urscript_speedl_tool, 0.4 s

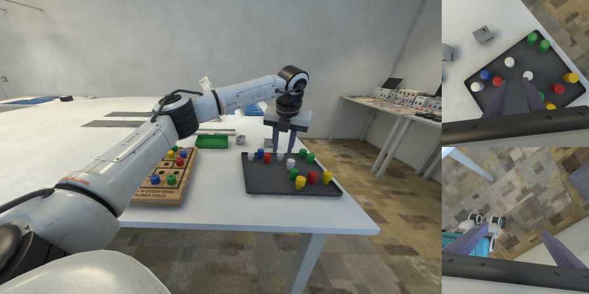R 422 101 -146, 0 100 0, 71 0 -70, 128. L 224 286 523, 17 94 30, 86 0 -50, 38. Base. Head 45 28. Camera 375, 0 46 89, 100 0 0

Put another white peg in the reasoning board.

speedl(in_tool([0.000, 0.000, 0.000, 0.00, 0.00, 0.00]), a=5) # right
rq_move(0) # right
speedl(in_tool([0.029, 0.079, 0.049, -0.03, -0.01, 0.08]), a=5) # left
rq_move(179) # left
set_base([0.000, 0.000, 0.000])
set_head([0.00, 0.00])
